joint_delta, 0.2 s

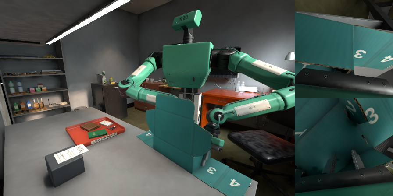R joints 64 6 -97 93 60 -87 -40, 458 75 28, 6 -8 -99, -76 -65 1, 42. L joints 56 51 -91 111 35 -55 56, 551 205 21, 44 -16 -88, 33 94 0, 3. Torso joints 689. Base. Camera 1099 256 429, -84 -48 -23, -49 87 -2

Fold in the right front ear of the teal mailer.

R499490501505499492514499 L489499499494480509513497 B500500500
